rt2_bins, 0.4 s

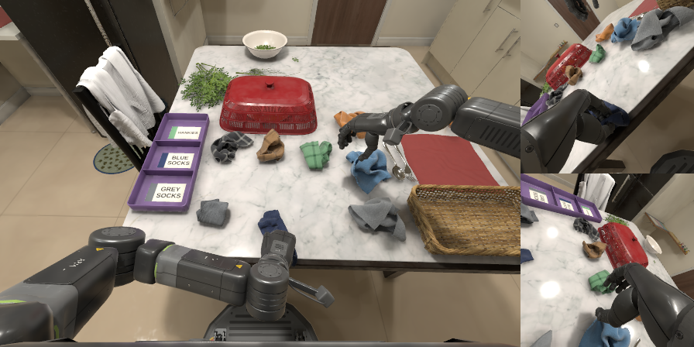R 502 -254 179, 0 1 -100, 77 64 1, 44, tips 15 18 124, 21 76 125, 4 77 125, -12 77 122, -27 79 109. L 267 -63 26, 10 -3 -99, -96 27 -10, 3, tips 16 -40 123, 22 -58 126, 4 -58 124, -13 -53 122, -28 -56 109. Base. Head 0 52. Camera 77 -2 643, 60 0 -80, 0 -100 0

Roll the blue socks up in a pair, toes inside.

0 128 128 128 128 128 128 139 128 128 128 128 128 128 128 128 128 128 128 128 128 128 128 135 128 137 136 157 137 255 128 127 128 128 128 128 129 129 128 128 129 128 128 128 128 128 128 128 128 128
